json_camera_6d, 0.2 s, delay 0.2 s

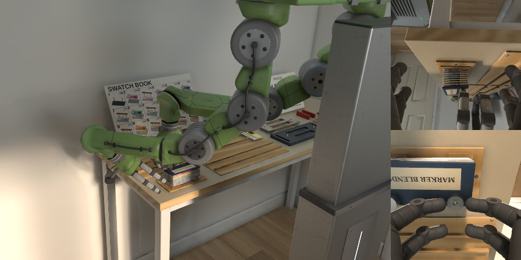R -100 127 1381, -9 89 44, -78 22 -59, 22, tips 19 -19 131, 18 19 131, -18 19 130, -18 -18 131. L -155 154 1297, 54 50 68, -60 -33 73, 126, tips 18 72 147, 18 -72 147, -18 -71 147, -18 71 147. Base. Camera 711, 4 -92 -39
{"right": {"position": [-0.100, 0.127, 1.381], "rotation": [0.625, 0.391, -0.676, -0.776, 0.216, -0.592], "gripper": 0.022, "thumb": [0.019, -0.019, 0.131], "index": [0.018, 0.019, 0.131], "middle": [-0.018, 0.019, 0.130], "ring": [-0.018, -0.018, 0.131]}, "left": {"position": [-0.155, 0.154, 1.297], "rotation": [-0.589, 0.799, -0.125, -0.603, -0.331, 0.726], "gripper": 0.126, "thumb": [0.018, 0.072, 0.147], "index": [0.018, -0.072, 0.147], "middle": [-0.018, -0.071, 0.147], "ring": [-0.018, 0.071, 0.147]}, "base": [0.000, 0.000, 0.000]}

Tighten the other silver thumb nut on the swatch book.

{"right": {"position": [-0.100, 0.129, 1.384], "rotation": [0.517, 0.415, -0.749, -0.853, 0.173, -0.493], "gripper": 0.022, "thumb": [0.019, -0.019, 0.131], "index": [0.018, 0.019, 0.131], "middle": [-0.018, 0.018, 0.130], "ring": [-0.018, -0.018, 0.130]}, "left": {"position": [-0.155, 0.154, 1.297], "rotation": [-0.589, 0.799, -0.125, -0.603, -0.331, 0.726], "gripper": 0.126, "thumb": [0.018, 0.072, 0.147], "index": [0.018, -0.072, 0.147], "middle": [-0.018, -0.071, 0.147], "ring": [-0.018, 0.071, 0.147]}, "base": [0.000, 0.000, 0.000]}
